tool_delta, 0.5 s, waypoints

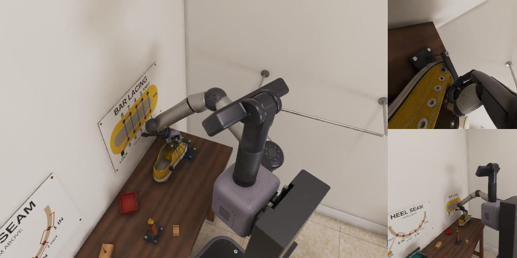R -81 1006 835, 27 92 -28, 51 11 85, 0, tips 15 33 91, 17 40 91, 6 37 53, -8 35 48. Base. Camera 1098, 0 73 69, 100 0 0

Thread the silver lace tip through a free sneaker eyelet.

R477484449504527501500t502514491i503487490m500500499r500501499 B500500500
